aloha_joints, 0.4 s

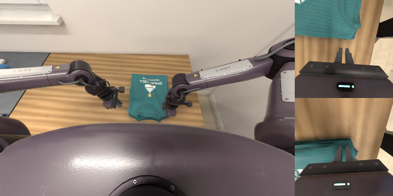R joints 93 32 -124 122 -60 -16 84, 324 -116 59, 2 1 -100, -100 -3 -2, 10. L joints 93 66 -114 130 -60 -6 62, 334 179 115, -1 -25 -97, -100 -2 1, 9. Torso joints 760. Base. Camera 117 5 669, 44 2 -90, 4 -100 0
[1.622, 1.144, -1.993, 2.268, -1.045, -0.098, 1.076, 0.08, 1.615, 0.565, -2.160, 2.136, -1.047, -0.276, 1.459, 0.09, 0.760, 0.000, 0.000, 0.000]

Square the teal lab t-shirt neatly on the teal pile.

[1.611, 0.950, -1.975, 2.253, -1.124, -0.167, 1.270, 0.09, 1.611, 0.563, -2.163, 2.132, -1.048, -0.271, 1.458, 0.09, 0.759, 0.000, 0.000, 0.000]
